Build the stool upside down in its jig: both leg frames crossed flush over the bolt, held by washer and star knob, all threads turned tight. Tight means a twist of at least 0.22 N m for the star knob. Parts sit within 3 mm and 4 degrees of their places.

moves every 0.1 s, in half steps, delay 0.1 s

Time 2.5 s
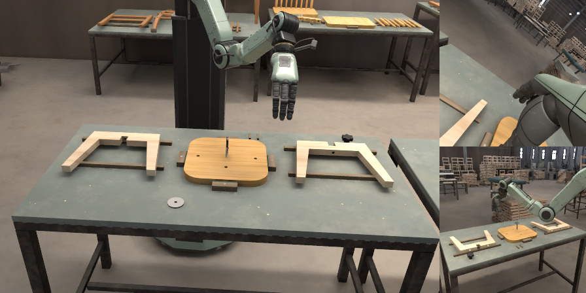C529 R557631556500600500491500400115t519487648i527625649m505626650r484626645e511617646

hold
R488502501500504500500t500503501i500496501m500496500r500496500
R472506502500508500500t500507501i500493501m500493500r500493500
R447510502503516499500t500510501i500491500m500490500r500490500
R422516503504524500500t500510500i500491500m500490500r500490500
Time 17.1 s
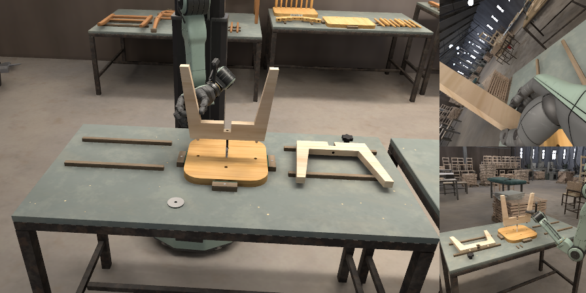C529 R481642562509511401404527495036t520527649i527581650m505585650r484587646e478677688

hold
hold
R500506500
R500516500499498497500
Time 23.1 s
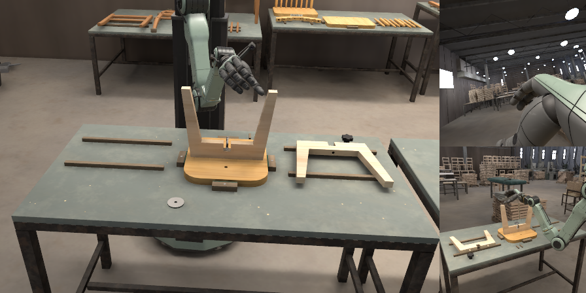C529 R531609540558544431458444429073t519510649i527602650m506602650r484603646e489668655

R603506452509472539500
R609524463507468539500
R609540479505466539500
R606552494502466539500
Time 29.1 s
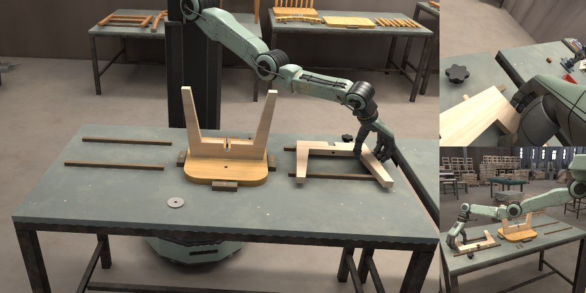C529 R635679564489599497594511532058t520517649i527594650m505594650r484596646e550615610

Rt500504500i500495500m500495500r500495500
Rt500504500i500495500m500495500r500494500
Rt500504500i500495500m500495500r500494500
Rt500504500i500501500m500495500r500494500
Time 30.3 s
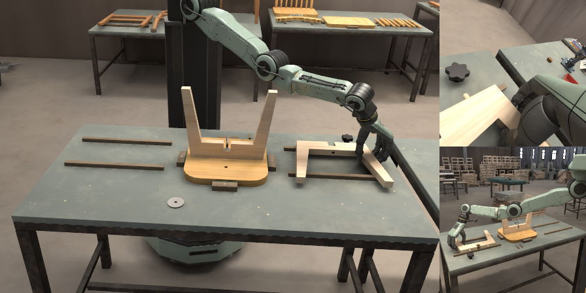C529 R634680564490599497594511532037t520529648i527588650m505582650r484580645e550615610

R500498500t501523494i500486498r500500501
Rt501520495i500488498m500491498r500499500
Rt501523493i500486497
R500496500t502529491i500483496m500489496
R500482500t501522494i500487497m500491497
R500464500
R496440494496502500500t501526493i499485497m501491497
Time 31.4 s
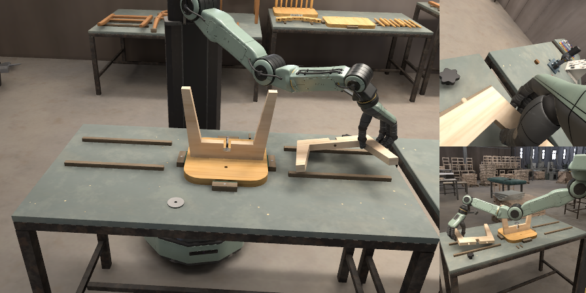C529 R632664558493599487596510525037t521528649i527586650m505581649r484580645e548619610

R461448431463520497500
R455446434462522496500
R451446437460522495500
R446444439460524495500
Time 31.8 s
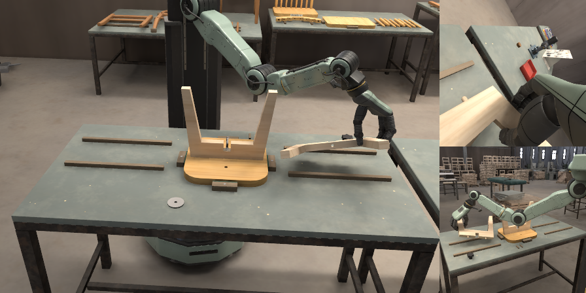C529 R623652541494592461599509506037t522528649i527586649m505581649r484580645e542629612

R441442440459524497500
R436442440460522500500
R432442440460524500500t497532490m500492498
R426442442462524501500
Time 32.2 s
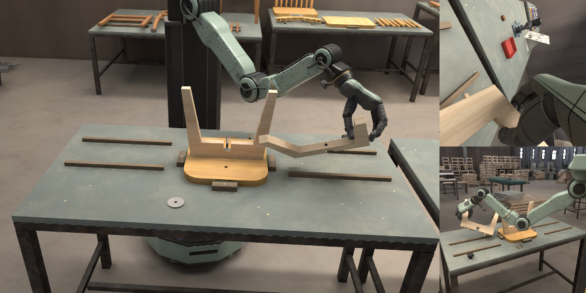C529 R610640527489577437599503487036t524528649i527587649m505580649r484580645e536638615

R422444447463524501500
R417448451464524504500t495531490
R413452455469524509500
R407454462472526510500
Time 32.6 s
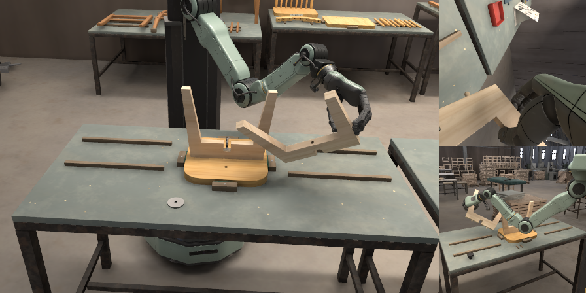C529 R591627515477557421595495469036t524529649i527588649m505581649r484580645e531644617

R403460471478528513500t494530489i500482496
R400464480482530518500
R397470490485532521500
R400478503490536524500t493530490m501491497
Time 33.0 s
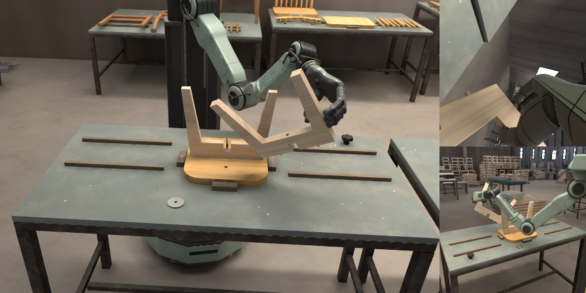C529 R569618509456541420587496450036t524529648i527588650m505581650r484580645e526648618

R409484512496540525500
R420492515502542526500
R430502518504544527500t492529490
R438510520507544526500
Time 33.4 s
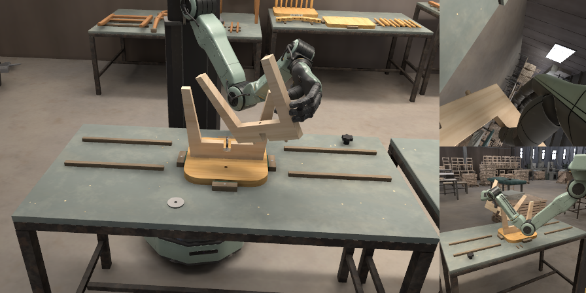C529 R548616512429530436568507427036t524530648i527588650m505581650r484580645e526649618

R446518522511542526500
R452526520513540527500t491529490i501481496
R457532518513540527500
R456534520513540527500
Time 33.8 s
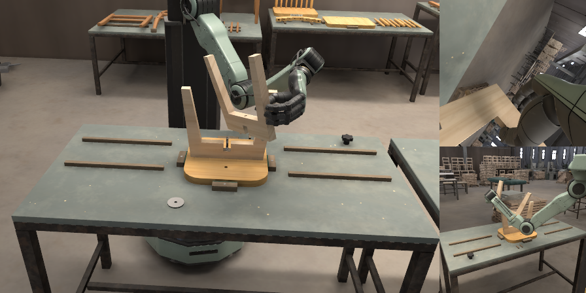C529 R535620517409518464540522411036t523530648i527588650m505581650r484580645e528647618

R451538525512540524500
R445542528511538522500
R445542528511532519500t491528491m501489496
R448542527511526514500
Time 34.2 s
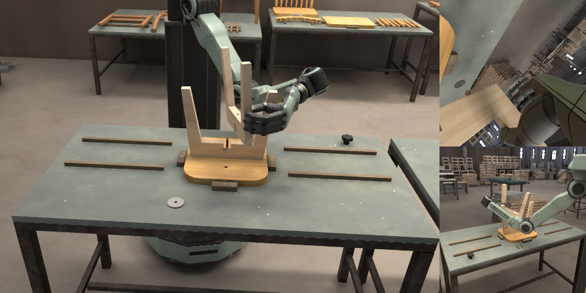C529 R524627523401505490512531406036t522530648i527589650m505582650r484580645e528645616

R449540525510524512500
R457532523508520511500
R469522518507514508500
R481512511
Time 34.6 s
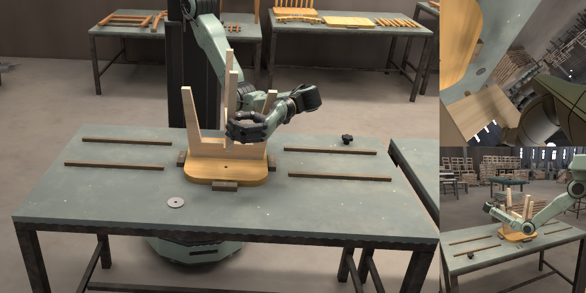C529 R513636530401495509490535407036t521530648i527589650m505582650r484580645e524648617

R493504505504502502500
hold
R500498500504500500500
R500498500505500498500
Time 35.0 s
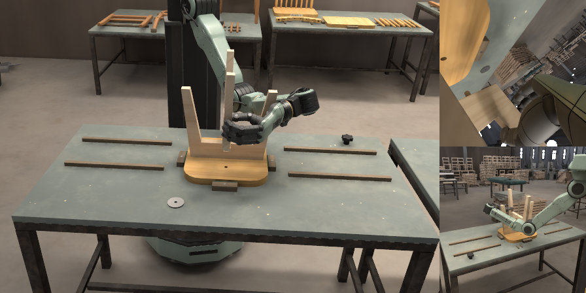C529 R511637531401494511487535407036t521530648i527589650m505582650r484580645e523649617

hold
R500498500504500500500
Rt491528491m501488496
hold
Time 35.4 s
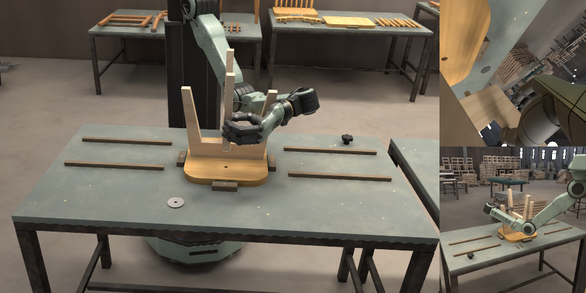C529 R511637531401494511488537408036t521530648i527589650m505582650r484580645e523649617

hold
hold
hold
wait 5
R500506500504502500500
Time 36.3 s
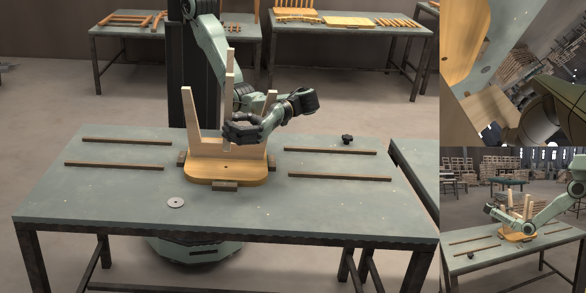C529 R511637531401494511488537408036t520530648i528589650m506583651r484580645e523649617

R498514499505502498500
R498522499506502496500
R498526499
R500522500
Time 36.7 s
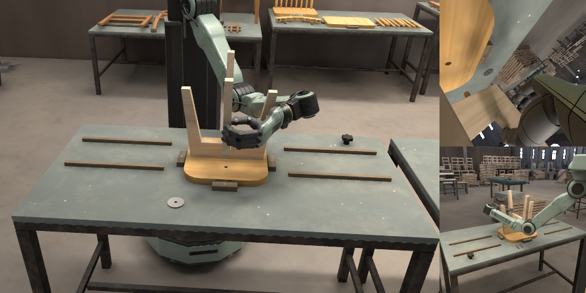C529 R511640531401495512487538409036t520530648i528589650m506583651r484580645e523649617

R500516500
R500508500
R499504502
hold
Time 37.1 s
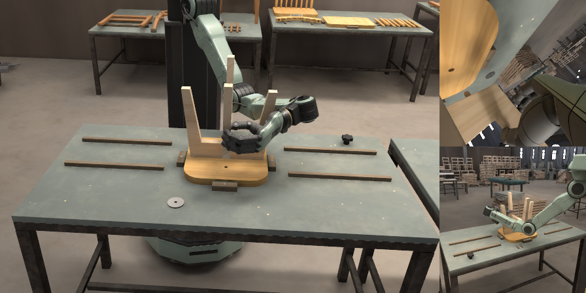C529 R511644530401495512487538409036t520530648i528589650m506583651r484580645e522649617

hold
hold
R500502500
R500506500
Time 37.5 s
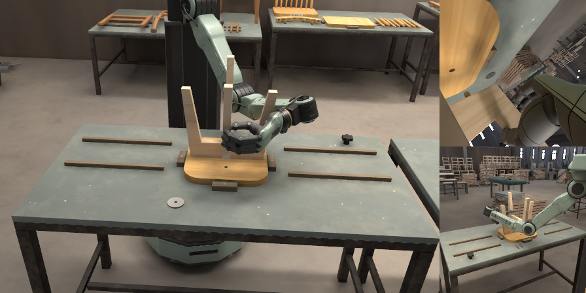C529 R511644531401495512487538409036t520530648i528589650m506583651r484580645e522650617

R500510500
R500510500503500499500
R500510500
R499510502
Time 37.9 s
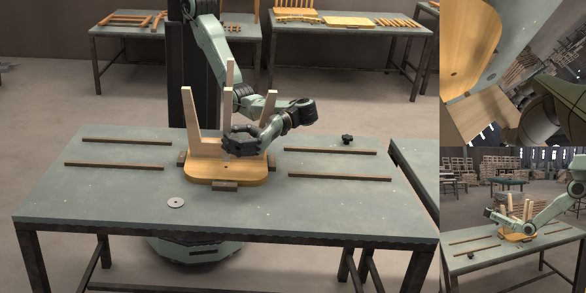C529 R511647531401495512487538409036t520530648i528589650m506583651r484580645e522650617

R501510503
R502510501
R500508500
R498506499
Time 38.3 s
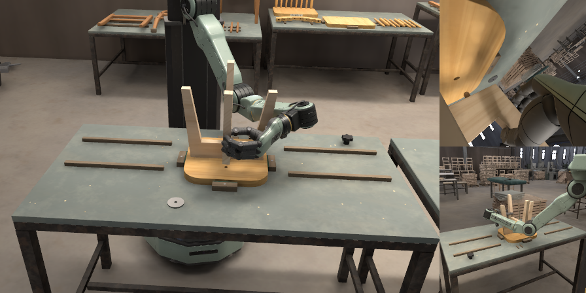C529 R511650531401495512487538409036t520530648i528588650m506583651r484580645e522650618

R498504499
hold
hold
hold
R499504502500500500500
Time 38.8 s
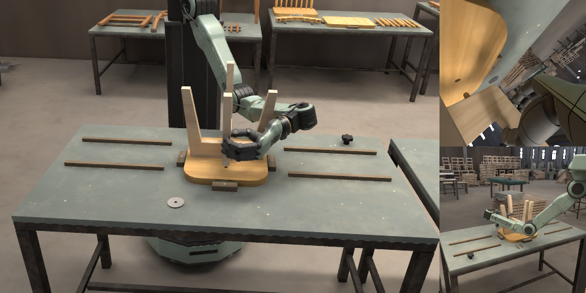C529 R511651531401495512487538409036t519530648i528588650m506583651r484580645e522650618

R501510503497500501500
R501510503
R500508500
R498508499
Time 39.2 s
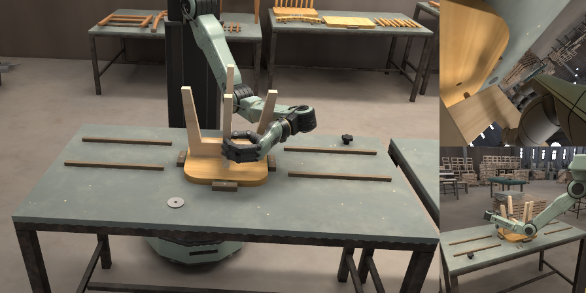C529 R511652531401495512487536408036t519530648i528588650m506583651r484580645e521651619

R497506501
R500504500
R504504500
R502502501
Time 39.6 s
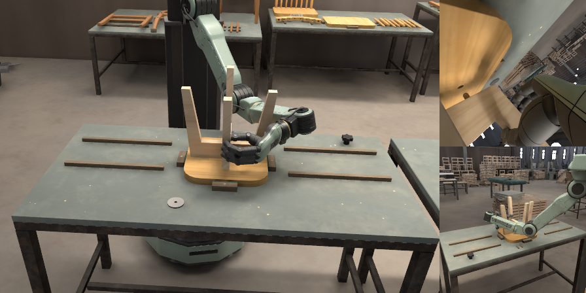C529 R511654531401495512487536408036t519530648i528588650m506583651r484580645e521651619

R495502502
R495506502
R499506502
R502504501
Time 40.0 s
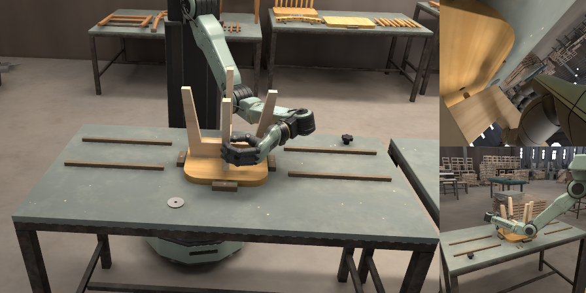C529 R510655531401495512487536408036t519530648i528588650m506583651r484580645e521652619

R502500501
hold
hold
R500506500
R500512500
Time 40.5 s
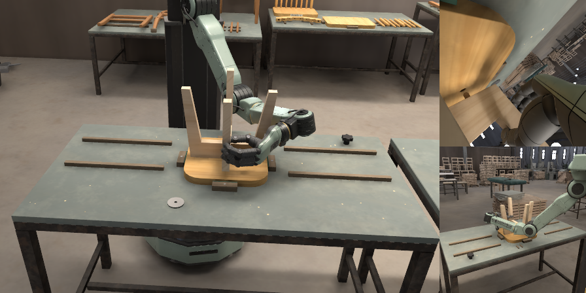C529 R511656531401495512487536408036t519530648i528588650m506583651r484580645e521652619

R500516500
R499518502
R499516502503498499500
R500512500
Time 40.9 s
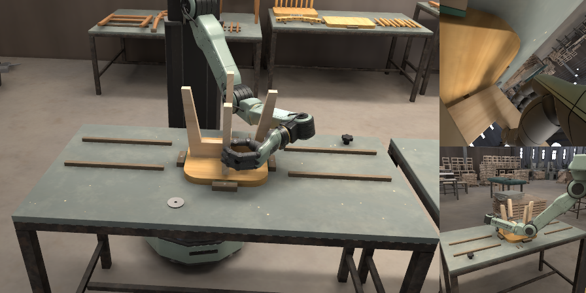C529 R511660531401495512487536408036t519530648i528588650m506583651r484580645e521652619

hold
R500502500
hold
hold
R502502501500500500500t496514496i500490498m500494498
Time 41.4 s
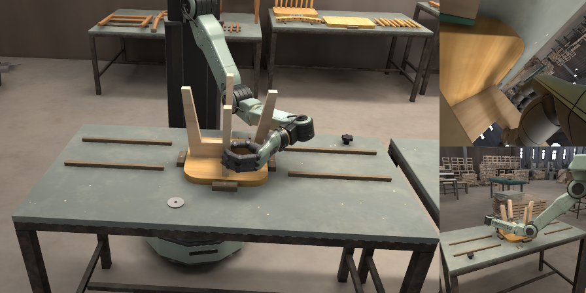C529 R511661531401495512488536407036t518530648i528588650m506583651r484580645e521652620

R503502499t501500500i501500500m500499500
Rt500499500i500501500m500501500r500501500
hold
R503500499t500501500i500501500m500501500r500502500
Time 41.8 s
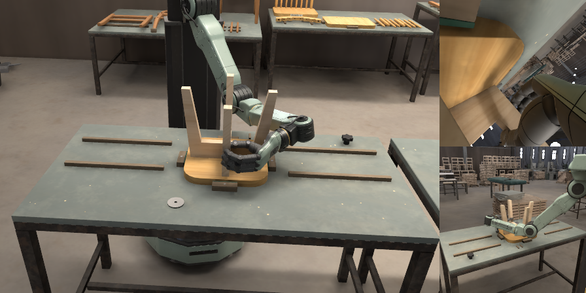C529 R511661531401495512487535407040t519527648i528589650m505584651r484580645e521652620

R504500500t500500499i500501500m500501500r500502500
R514500498t500496500i500505500m500505500r500505500
R524500497t500491500i500508500m500510499r500512500
R536502496t501488500i500510500m500511499r500513500
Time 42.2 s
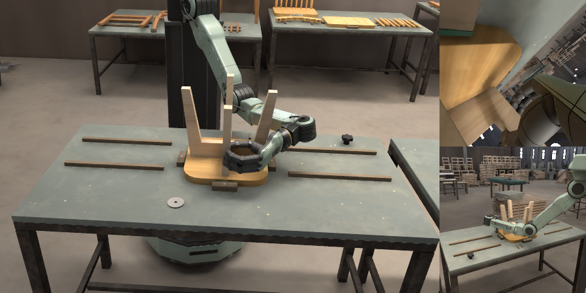C529 R513661531401495511488536407046t518525648i528593650m505588651r484584646e522651619

R540502496t501489500i500510500m500511499r500514500
R536500496t501491501i499508500m500509500r500511500
R524500497m500505500
R512500499t500498500i500501500
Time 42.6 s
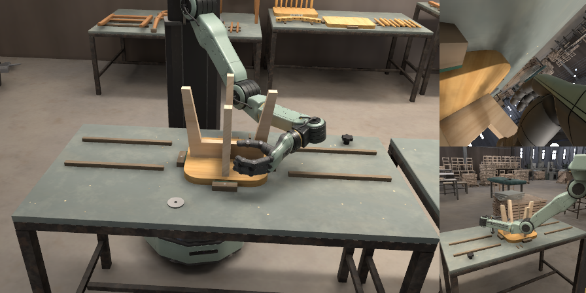C529 R521662530401495512487536407071t519512648i528604650m505600650r484600646e527646616

Ri500498500
hold
Ri500497500
hold
R500494500e500494500
R500484500e500482500
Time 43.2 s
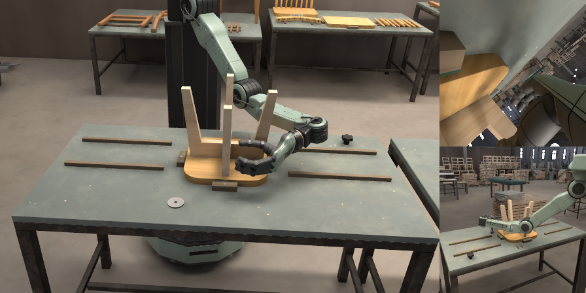C529 R522662530401495512488536407073t519510649i527602650m505602650r483603646e528645616

R500472500e500470500
R500462500e500462500
R500452500e500460500
R499450502e500460500
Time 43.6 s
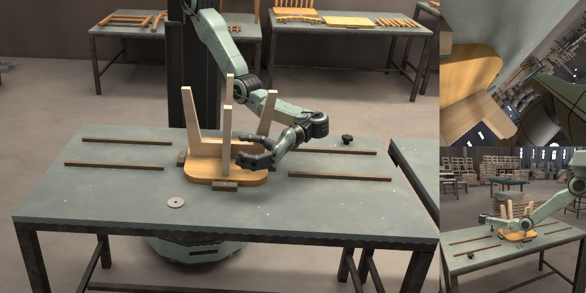C529 R522656530401495511488536407073t519510649i527602650m505602650r483603646e528639616

R497452501e500460500
R498458499e500458500
R500460500e501458498
R500460500e500458500
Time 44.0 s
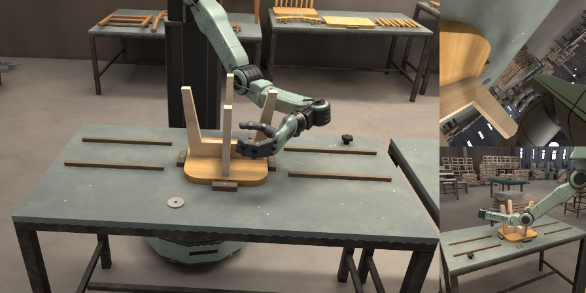C529 R522646530401495512488536407073t519510649i527602650m505602650r483603646e528630616

R500458500e500458500
R500458500e500458500
R500458500e500458500
R500460500e500458500
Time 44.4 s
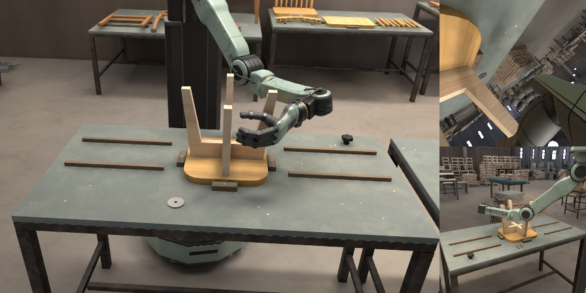C529 R522637530401495511488536407073t519510649i527602650m505602650r483603646e528621616

R500458500e500458500
R500458500e500458500
R500460500e500458500
R500460500e500460500
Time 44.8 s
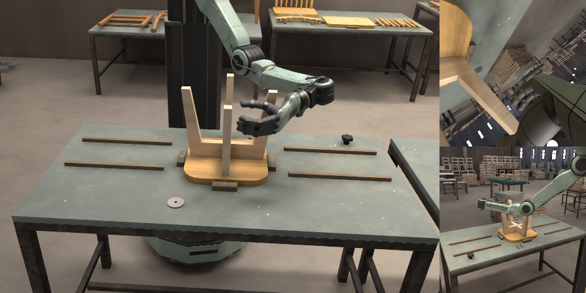C529 R522628530401495511488536407073t519510649i527602650m505602650r483603646e528611616

R500460500e500460500
R500466500e500460500
R499476502e500462500
R499488502
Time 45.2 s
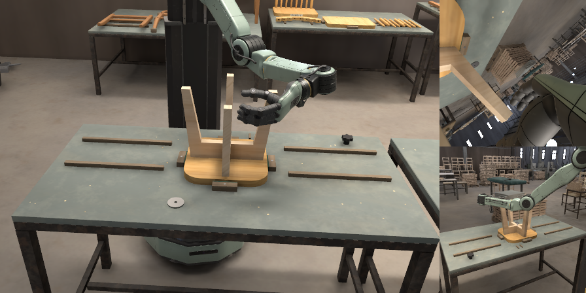C529 R522618530401495512488536407073t519510649i527602650m505602650r483603646e528602616

hold
hold
R501498498
hold
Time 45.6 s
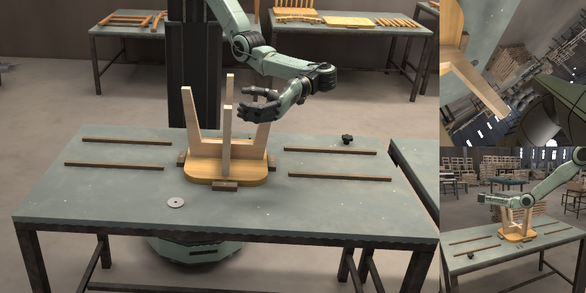C529 R522617530401495511488536407073t519510649i527602650m505602650r483603646e528600616

hold
Rt500499500i500502500m500498499
Rt500493501i498509501m500481492r500488497
Rt500485500i495516500m501458470r501466484
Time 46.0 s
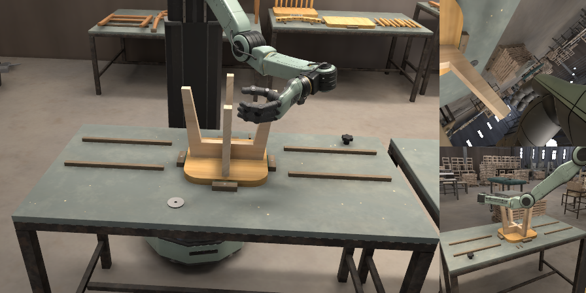C529 R522617530401495512488536407073t519510649i527604650m505600649r484602645e528600616

Rt500482499i493515499m502457451r502450457
Rt500484498i495513497m504477456r502461445
Rt500491499m502493477
Rm500497492r501497482
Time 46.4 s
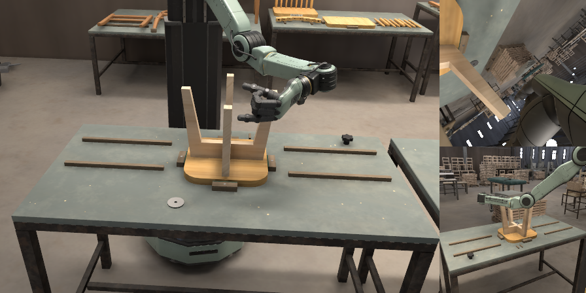C529 R522617530401495512488536407081t519488648i520623649m508554597r486548594e528600616

Rm500499494r501499493
Rr501501494
Rt500505501i500493502
R498498486499500497500t500508501i500488502r500501498
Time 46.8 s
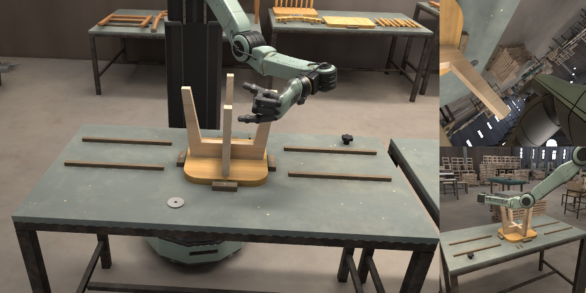C529 R522617530401495512488536407082t519488648i520625648m508553590r487548581e528600616

R496496469495498493500t500510501i500486502
R493494443491498487500t500510500i500488500
R491496421489500483500t500511500i500490500
R487498419490500479500t500511500i500490497
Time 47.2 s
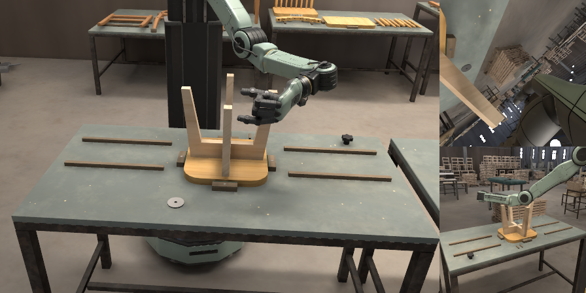C529 R521617521401503511490532406060t520501649i520607650m508553590r487548580e529595611

R484502427492500476500t500509499i500490491
R483504433494500477500t500510492i500494493
R477508439495500475500t501509487i500496492
R461520449497500467500t499503494i500498494
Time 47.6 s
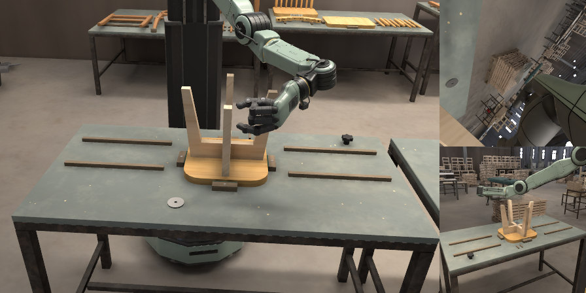C529 R518618507402517512493528404042t520513647i520596643m508553590r487548580e529580599

R449530456499498459500t500501495
R443532471500498460500t500503497i500499500
R446526488499496466500t499502497i500500499
R450524497499494470500t500500498i500500499
